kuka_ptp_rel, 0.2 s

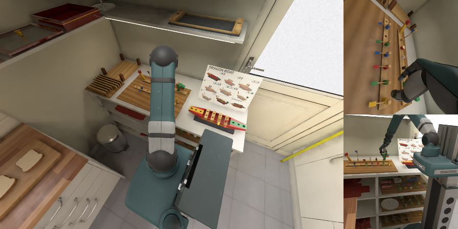R joints 67 44 99 5 -29, 291 -551 951, -28 -9 -96, 71 -69 -14, 18, tips 15 24 124, 16 70 125, 6 44 74. Torso joints 730. Base. Head -65 55. Camera -29 108 1670, 24 -52 -82, -91 -42 0

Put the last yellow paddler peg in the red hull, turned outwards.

PTP_REL {A1 2.39, A2 2.10, A3 -0.51, A4 -1.56, A5 0.21}
